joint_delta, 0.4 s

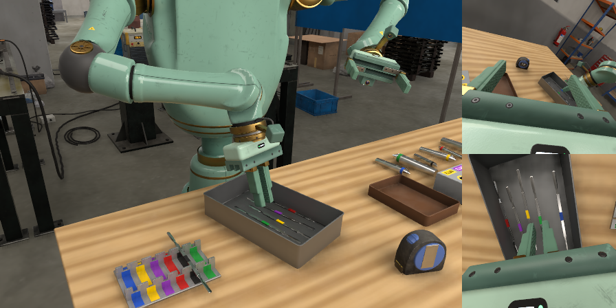R joints 69 25 -88 97 -153 85 26, 485 -59 906, 29 13 -95, 41 -91 0, 13. L joints 13 96 -56 143 100 46 134, 383 268 1090, 88 -45 -14, -41 -88 24, 110. Torso joints 394. Camera 1068 -336 1289, -86 31 -41, 34 94 0

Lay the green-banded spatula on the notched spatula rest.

R488474468429517429514500 L500499500499499500500500
